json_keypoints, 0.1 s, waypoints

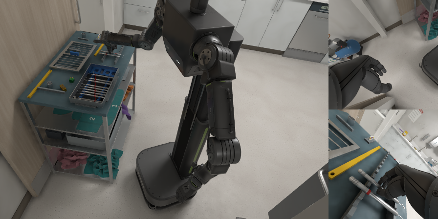R 255 -679 879, -2 -4 -100, -49 -87 5, 7, tips 13 29 105, 20 48 106, 5 49 105, -8 35 51, -18 34 46. L 141 380 716, -26 0 -97, -97 0 26, 30, tips 13 -18 105, 18 -61 105, 3 -60 105, -10 -61 102, -23 -62 92. Base. Camera 534 745 1807, -34 -61 -72, -92 37 11
{"right": {"points": [258.4, -674.3, 998.6, 262.0, -667.7, 878.1, 248.9, -690.9, 879.4], "thumb": [12.7, 29.3, 104.6], "index": [20.1, 48.5, 105.6], "middle": [5.1, 48.8, 105.5], "ring": [-7.9, 34.7, 51.1], "little": [-18.0, 33.6, 46.3]}, "left": {"points": [171.5, 379.9, 832.0, 116.6, 379.9, 722.4, 164.9, 380.0, 709.6], "thumb": [12.6, -17.9, 104.6], "index": [17.7, -60.8, 105.1], "middle": [3.4, -60.3, 105.3], "ring": [-10.4, -61.3, 102.3], "little": [-23.2, -62.4, 91.9]}, "base": [0.0, 0.0, 0.000]}

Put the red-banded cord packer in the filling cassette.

{"right": {"points": [258.6, -672.6, 1014.3, 260.4, -669.8, 893.9, 250.7, -687.2, 895.0], "thumb": [13.4, 34.5, 103.2], "index": [20.1, 46.0, 105.1], "middle": [4.9, 47.1, 105.0], "ring": [-7.9, 34.8, 51.0], "little": [-17.8, 33.6, 46.2]}, "left": {"points": [171.4, 379.6, 832.1, 116.8, 379.8, 722.4, 165.0, 379.8, 709.7], "thumb": [12.6, -17.6, 104.1], "index": [17.6, -60.1, 105.2], "middle": [3.4, -60.1, 104.3], "ring": [-10.4, -61.2, 102.3], "little": [-23.2, -62.3, 91.9]}, "base": [0.1, -0.3, -0.001]}
